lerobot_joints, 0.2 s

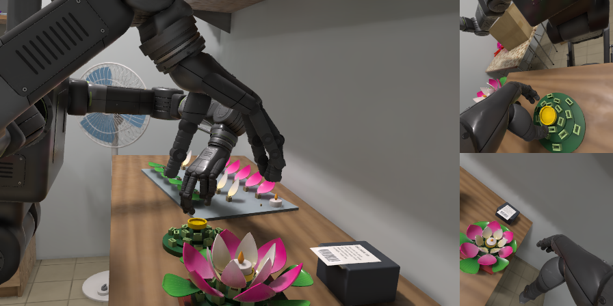R joints 129 99 -82 117 -87 94 -162, 329 -462 302, 0 0 -100, 100 0 0, 96, tips 15 -12 123, 21 106 124, 4 106 125, -13 107 122, -28 104 102. L joints 91 21 -89 89 121 -76 -73, 392 -19 102, 1 -1 -100, 73 69 0, 56, tips 15 -11 125, 24 -82 126, 7 -83 126, -10 -41 65, -21 -40 59. Torso joints 245. Base. Camera 209 -942 425, 26 94 -21, 97 -25 6
{"right_j1.pos": 128.6, "right_j2.pos": 99.5, "right_j3.pos": -82.0, "right_j4.pos": 117.4, "right_j5.pos": -87.3, "right_j6.pos": 94.2, "right_j7.pos": -162.0, "right_grip.pos": 100, "right_thumb_x.pos": 15.0, "right_thumb_y.pos": -12.0, "right_thumb_z.pos": 123.1, "right_index_x.pos": 21.1, "right_index_y.pos": 105.6, "right_index_z.pos": 124.2, "right_middle_x.pos": 3.9, "right_middle_y.pos": 106.3, "right_middle_z.pos": 125.3, "right_ring_x.pos": -12.5, "right_ring_y.pos": 106.7, "right_ring_z.pos": 121.6, "right_little_x.pos": -28.1, "right_little_y.pos": 104.4, "right_little_z.pos": 102.2, "left_j1.pos": 91.0, "left_j2.pos": 20.7, "left_j3.pos": -89.0, "left_j4.pos": 89.3, "left_j5.pos": 121.2, "left_j6.pos": -76.0, "left_j7.pos": -72.7, "left_grip.pos": 59, "left_thumb_x.pos": 15.3, "left_thumb_y.pos": -11.1, "left_thumb_z.pos": 124.7, "left_index_x.pos": 23.5, "left_index_y.pos": -82.5, "left_index_z.pos": 126.0, "left_middle_x.pos": 6.7, "left_middle_y.pos": -82.6, "left_middle_z.pos": 125.5, "left_ring_x.pos": -9.7, "left_ring_y.pos": -41.1, "left_ring_z.pos": 64.6, "left_little_x.pos": -21.3, "left_little_y.pos": -39.5, "left_little_z.pos": 58.6, "t1.pos": 244.7, "forward.pos": 0.0, "left.pos": 0.0, "turn_left.pos": 0.0}

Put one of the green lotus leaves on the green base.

{"right_j1.pos": 128.6, "right_j2.pos": 99.5, "right_j3.pos": -82.1, "right_j4.pos": 117.4, "right_j5.pos": -87.4, "right_j6.pos": 94.1, "right_j7.pos": -162.0, "right_grip.pos": 100, "right_thumb_x.pos": 14.9, "right_thumb_y.pos": -12.0, "right_thumb_z.pos": 123.1, "right_index_x.pos": 21.1, "right_index_y.pos": 105.6, "right_index_z.pos": 124.3, "right_middle_x.pos": 3.9, "right_middle_y.pos": 106.3, "right_middle_z.pos": 125.3, "right_ring_x.pos": -12.6, "right_ring_y.pos": 106.7, "right_ring_z.pos": 121.6, "right_little_x.pos": -28.2, "right_little_y.pos": 104.3, "right_little_z.pos": 102.2, "left_j1.pos": 93.2, "left_j2.pos": 20.6, "left_j3.pos": -88.5, "left_j4.pos": 89.4, "left_j5.pos": 123.2, "left_j6.pos": -77.1, "left_j7.pos": -71.7, "left_grip.pos": 58, "left_thumb_x.pos": 15.3, "left_thumb_y.pos": -11.4, "left_thumb_z.pos": 124.7, "left_index_x.pos": 23.5, "left_index_y.pos": -82.4, "left_index_z.pos": 126.0, "left_middle_x.pos": 6.7, "left_middle_y.pos": -82.5, "left_middle_z.pos": 125.5, "left_ring_x.pos": -9.7, "left_ring_y.pos": -40.1, "left_ring_z.pos": 65.6, "left_little_x.pos": -20.7, "left_little_y.pos": -39.6, "left_little_z.pos": 59.0, "t1.pos": 245.2, "forward.pos": -0.1, "left.pos": 0.2, "turn_left.pos": 0.0}
